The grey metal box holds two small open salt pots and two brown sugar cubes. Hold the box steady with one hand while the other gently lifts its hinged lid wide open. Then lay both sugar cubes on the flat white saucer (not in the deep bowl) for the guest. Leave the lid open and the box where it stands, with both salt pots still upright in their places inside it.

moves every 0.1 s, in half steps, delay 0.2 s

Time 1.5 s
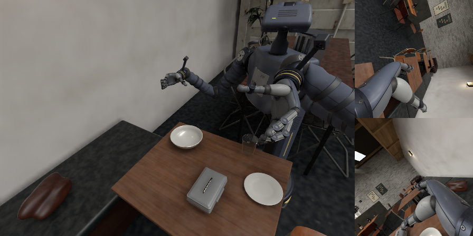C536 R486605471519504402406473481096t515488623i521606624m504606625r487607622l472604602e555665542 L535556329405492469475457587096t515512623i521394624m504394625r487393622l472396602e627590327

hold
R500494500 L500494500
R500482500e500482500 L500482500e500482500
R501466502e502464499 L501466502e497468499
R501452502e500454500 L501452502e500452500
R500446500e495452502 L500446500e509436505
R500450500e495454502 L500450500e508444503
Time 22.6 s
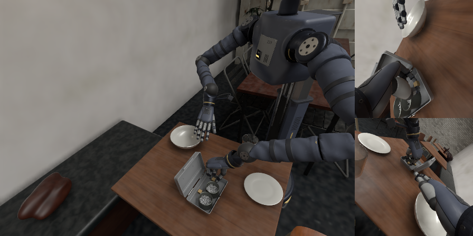C536 R526660432497600493466493406030t556604574i527644597m505653602r483645598l461621588e531604539 L523672369480595476576500436004t515468624i516441626m507456564r491459557l479459551e610586331

L543460489500478500500r500500501
L567480483499468498500
L583492480499460498500
L591498477500456500500t501492498i501508498
L592502476501454502500t501491497i501509497m500500499r500499499l500499499
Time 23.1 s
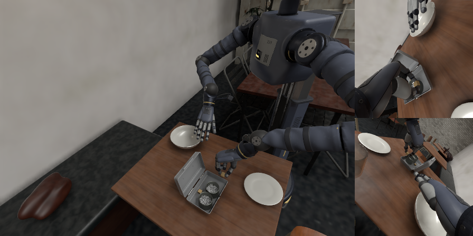C536 R526660432497600493466493406030t556604574i527644597m505653602r483645598l461621588e531604539 L534661366485595472587499451004t515467624i516440625m507455565r490458558l478459552e619576328

L591502477501454502500t501490497i502511497m500500498r500499498
L591504477500454500500t501488497i502512496
L585510480500460500500t501487496i502513495
L575520482500470500500
L563532483500478500500t502487496i502512496l500500499
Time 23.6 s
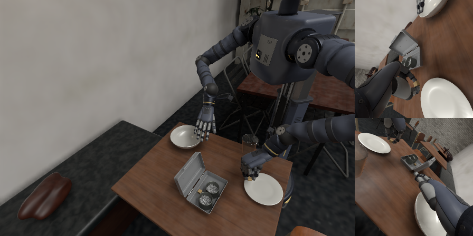C536 R526660432497600493466493406030t556604574i527644597m505653602r483645598l461621588e531604539 L559661359497595469600500490004t515467624i516441626m507455564r490457557l478458552e627563327

L553538485499484498500t502489497i502510497m500499499
L540534491499490498500t501493498i501507498
L526522495t501495499i501506499m499500501l501500501
L512510497500498500500r500500501
L505504498i501506498m500501502r500501502l501501502
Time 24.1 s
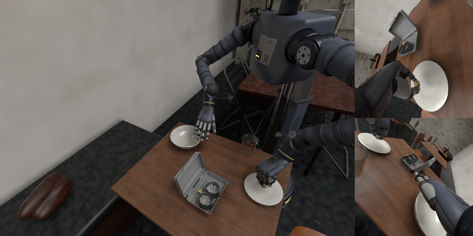C536 R526660432497600493466493406030t556604574i527644597m505653602r483645598l461621588e531604539 L574670356502595469600500506005t515467624i516441626m507455563r490457556l478458551e628563327

Lm500501502
hold
Ll500500501
L499502503m500500501
L499508503
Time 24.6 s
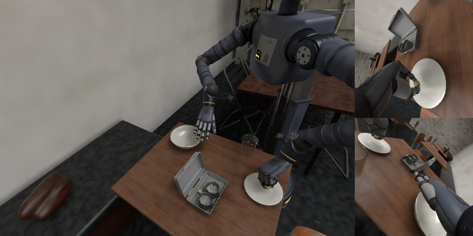C536 R526660432497600493466493406030t556604574i527644597m505653602r483645598l461621588e531604539 L575670355502595469600500507004t515468625i516441625m506456566r490458558l479459553e628563327

L501516502
L503524501502500499500
L503524501
L503518501
L501512502
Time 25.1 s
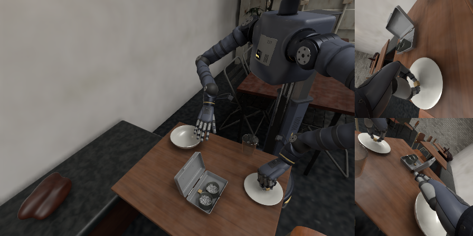C536 R526660432497600493466493406030t556604574i527644597m505653602r483645598l461621588e531604539 L575674356502595469600500507004t515468625i516441625m506456566r490458558l478459553e628566328

L500506500
hold
L500502500t501492497i501506498m500500499
Lt501490497i501508498r500499499l500500499
Lt501489497i501509497m500499498r500499498l500499498
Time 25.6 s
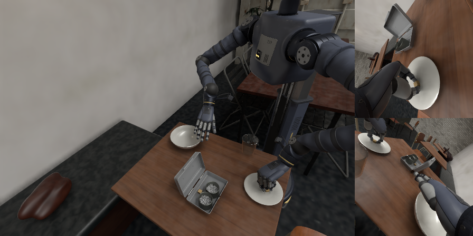C536 R526660432497600493466492406030t556604574i527644597m505653602r483645598l461621588e531604539 L575676356502595469600500507004t515468625i516441625m506456566r490458558l478459553e628569328

Lt501488497i501510497m500499498
L500500500i502511496m500499498
hold
hold
Lr499500499
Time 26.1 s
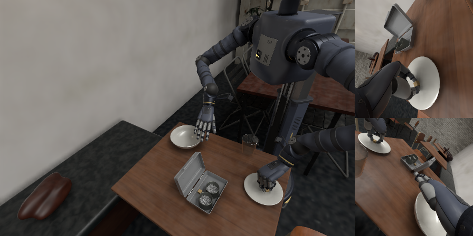C536 R526660432497600493466493406030t556604574i527644597m505653602r483645598l461621588e531604539 L575676356502595469600500507004t515467624i516441625m506455563r490457557l478458551e628569328

Lt501493498i501507498r500500499
Lt500499500i500501500r501500500
Lt500501500i500499500r500500501
Lt500502500i500497500
Lt500503500i499496500
Lt500504500i499496500
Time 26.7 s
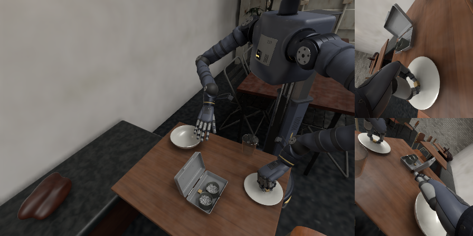C536 R526660432497600493466492406030t556604574i527644597m505653602r483645598l461621588e531604539 L575676356502595469600500507007t515469625i516440625m506455563r490457557l478458551e628569328

Li499496500
hold
Li500499500
hold
L500498500t501503500i500498500m500500502r500500502l500501501
L500494500t501504499i500497500m500502507r500500504l501502505
L496482500500498500500t500502500m500501504r500502506l500501503
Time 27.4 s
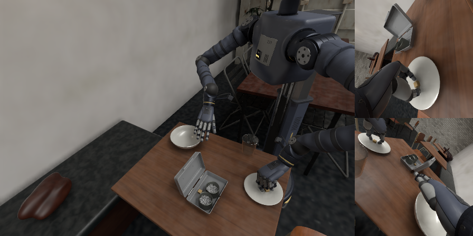C536 R526660432497600493466493406030t556604574i527644597m505653602r483645598l461621588e531604539 L575676356502595469600500507013t515473625i515435625m506455563r490457557l478458551e628569328

L489464500501496502500m500502505r500501504
L474450501501490502500m500501504l501502503
L450444500503482503500t500499500m500501504r500500502l501502503
L428446499504474505500r500500502l501501503
L411456498505468506500m500499502
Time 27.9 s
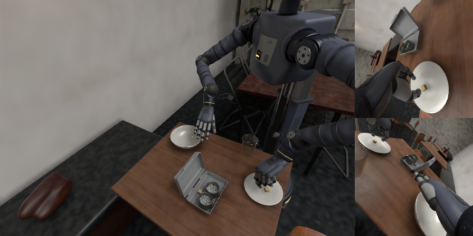C536 R526660432497600493466493406030t556604574i527644597m505653602r483645598l461621588e531604539 L569666356503596471599501515016t515475625i515432625m507458572r490459563l479462557e627564327

L403472499507464506500r500501501l500500501
L398486497507462506500r500501501l500500501
L394494499506462508500m500499501
L394498499506462508500l500499501
L394500499506462508500
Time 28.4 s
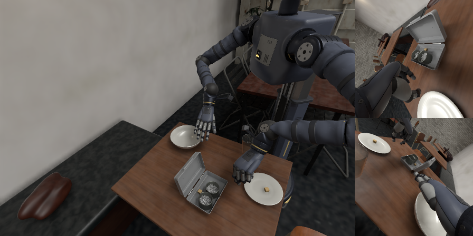C536 R526660432497600493466493406030t556604574i527644597m505653602r483645598l461621588e531604539 L546660356506597477590504543016t515475624i515432625m507457573r490460566l479462559e623576329

L397500500505464506500e424582540
L406500500503468507500e424564540
L420498498502476505500
L438498499502484504500
L452500500501492502500
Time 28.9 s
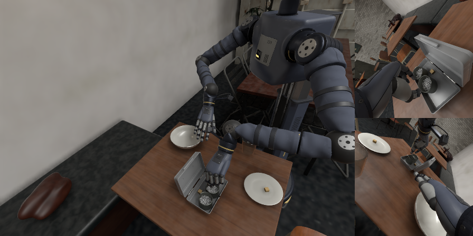C536 R526660432497600493466493406030t556604574i527644597m505653602r483645598l461621588e531604539 L518660356507599485570506571016t515475624i515432625m507456574r490460566l478461560e602602341

L462500499499496503500
L475500498499498503500
L487500499
hold
L501498502500500500500
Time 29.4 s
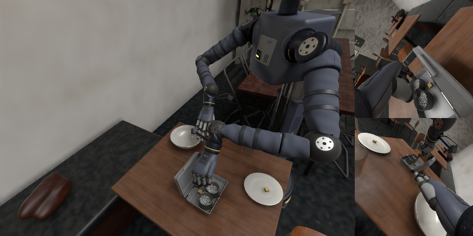C536 R526660432497600493466493406030t556604574i527644597m505653602r483645598l461621588e531604539 L509660356506599486567507574016t515475624i515432625m507456574r490460566l478461560e596606345

hold
L500500500
L498504501500498500500
L494512505500496500500
L489522509500494500500
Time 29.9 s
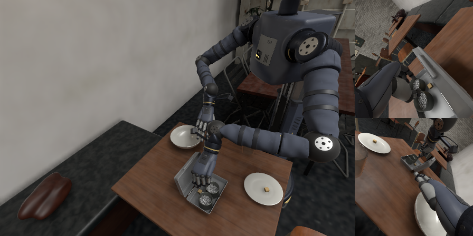C536 R526660432497600493466493406030t556604574i527644597m505653602r483645598l461621588e531604539 L508660356506599486567507574016t515475624i515432625m507456574r490460566l478461560e595606345

L489538509500494500500
L491548509500494500500
L497550503
L500544500
L500534500
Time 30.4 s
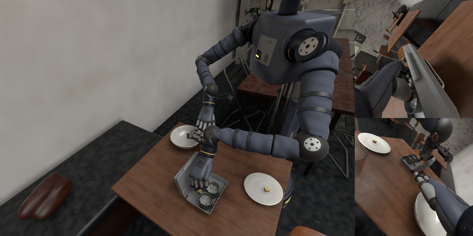C536 R526660432497600493466493406030t556604574i527644597m505653602r483645598l461621588e531604539 L506669358507599486563506578016t515475624i515432625m507456574r490460566l478461560e592610350

L500524500t500498500i500501500e497502503
L501516502t500494499i500506499m500500499r500500499l501500499
L500510500t500499500i500501500m499500500r500500501l501500500
L500504500
Lm500500501r500500501
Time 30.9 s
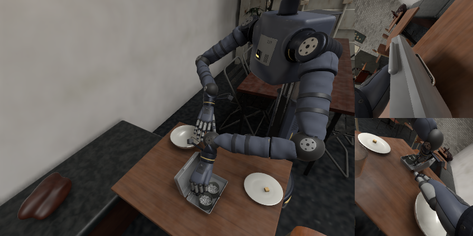C536 R526660432497600493466493406030t556604574i527644597m505653602r483645598l461621588e531604539 L506676358507599486563506578011t516472624i515435625m507456574r490460565l479461559e592612352

Lt499499500i499502500
Lt500496500i500504500
Li500505500
Lt500496500i501505500
Lt500496500i501505500
Lt500496500i500504500
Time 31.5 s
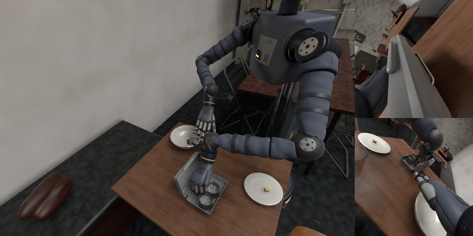C536 R526660432497600493466493406030t556604574i527644597m505653602r483645598l461621588e531604539 L506676358507599486563506578007t515469624i515437625m506456574r490460566l479461560e592612352

Lt500497499i500504499m500500499r500500499
Lt501493497i501508497m500500497r500500497l500500498
Lt501488496i502512495
Lm500500497r500500497l500500497
Lt501487496m500500497r500500497
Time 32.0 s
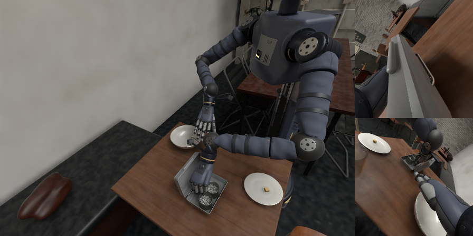C536 R526660432497600493466493406030t556604574i527644597m505653602r483645598l461621588e531604539 L506676358507599486563506578004t515468624i516441625m507456572r490460565l479461559e592612352

Li502510497m500500497r500500497l501500498
Lm500500497r500500497l501499498
hold
L500496500498500501500t501489497i501512496m500500497r500500497l500500498
L500490500499500503500
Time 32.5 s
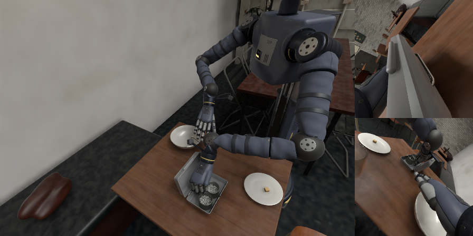C536 R526660432497600493466493406030t556604574i527644597m505653602r483645598l461621588e531604539 L506676358507599486563506578003t515466624i516440625m507456568r490460560l479460555e592612352

L501474502m500500497r500499498l500500498
L501456502
L504442500t502488496i502511496m500499497r500499499l500499498
L513436501
L540448502499496498500r499499499l500499499
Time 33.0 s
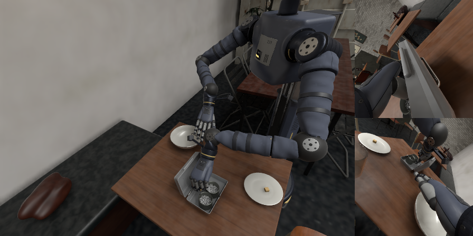C536 R526660432497600493466493406030t556604574i527644597m505653602r483645598l461621588e531604539 L506670358506599486563508578004t515467624i516441625m507456564r490459558l479460552e592611351

L571468503499492498500e543480470
L596488505500488500500e560478467
L610498506500488500500r500499499l500499500
L613502507502488499500
L612504505501486497500
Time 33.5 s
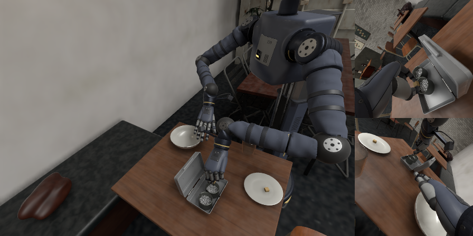C536 R526660432497600493466493406030t556604574i527644597m505653602r483645598l461621588e531605539 L523660359506599486558508581004t515467624i516441625m507455562r490458557l478459551e601606343

L612506505499486498500
L610508506499488498500
L599514506500490500500e546460482
L585524504500492500500
L571534503501494497500
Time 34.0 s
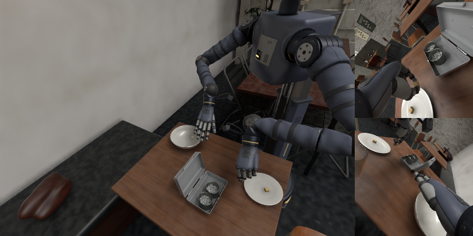C536 R526660432497600493466493406030t556604574i527644597m505653602r483645598l461621588e531604539 L552661360508599487548508587004t515467624i516441625m507455562r490457556l478458551e619598337

L559538504501496497500
L541530504
L527518501
L513508501
hold
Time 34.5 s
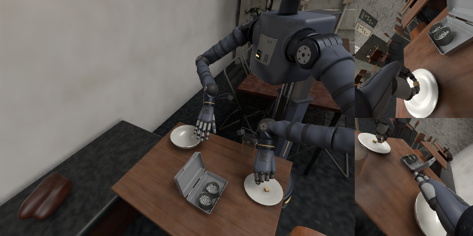C536 R526660432497600493466493406030t556604574i527644597m505653602r483645598l461621588e531604539 L568669361509599487545508589004t515467624i516441625m507455562r490457556l478458551e627593335

hold
L500506500
L500514500
L500522500500498500500
L500526500
L500522500
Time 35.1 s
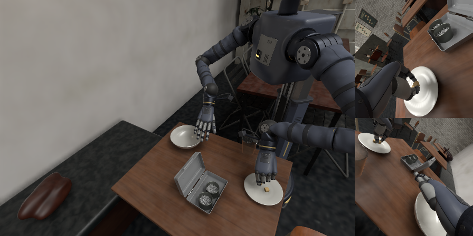C536 R526660432497600493466493406030t556604574i527644597m505653602r483645598l461621588e531604539 L569671361509599487545507589004t515467624i516441625m507455562r490457556l478458551e628593336

L500516500
L500510500
hold
hold
L500502500t501491498i501508498
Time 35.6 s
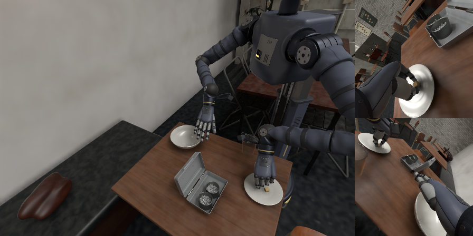C536 R526660432497600493466493406030t556604574i527644597m505653602r483645598l461621588e531604539 L569676361509599487544507589004t515467624i516441625m507455562r490457556l478458551e628596337

Lt500497499i500503499
Lt500501500i500499500
Lt500503500i500498500
Lt500504500i500498500
hold
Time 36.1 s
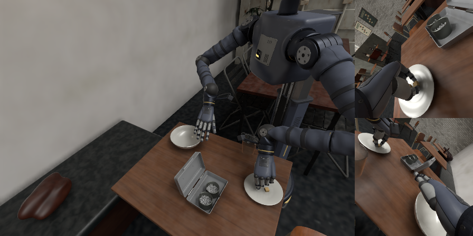C536 R526660432497600493466492406030t556604574i527644597m505653602r483645598l461621588e531604539 L569676361509599487544507589005t515467624i516439625m507455562r490457556l478458551e628596337

hold
Lt501503501
L501500502t501507501i500496500m500500501r500500501l500500501
L501494502t501509501i500495500m500501505r500500503l501502503
L500484500t500509501m500501504r500501503l500501503
L499458498t500513500i500489500m500500506r500502506l501502505
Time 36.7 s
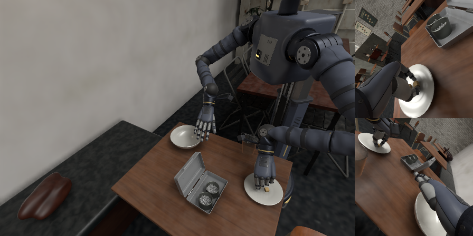C536 R526660432497600493466493406030t556604574i527644597m505653602r483645598l461621588e531604539 L569676361509599487544507589009t515470623i516436625m507455563r490457556l478458551e628597337

L500434500t499503500i499495500m499500506l500501503
L500416500t500506500i500491500m499500506r500501505l500500503
L500412500m500501504r500500502l500500502
L500430500i500495500m500500502r500500502
L500458500t500502500m500500501
